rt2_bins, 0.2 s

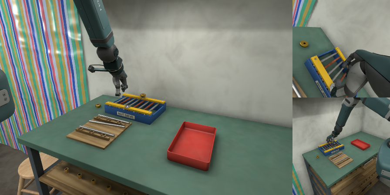R 663 -147 107, -1 -9 -100, 99 -14 1, 25, tips 16 18 106, 16 74 108, 6 43 75. Base. Camera -112 -331 393, 93 8 -36, 9 -100 0

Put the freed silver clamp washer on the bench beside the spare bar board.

0 117 104 123 136 127 105 194 128 129 128 128 128 128 128 128 128 128 128 128
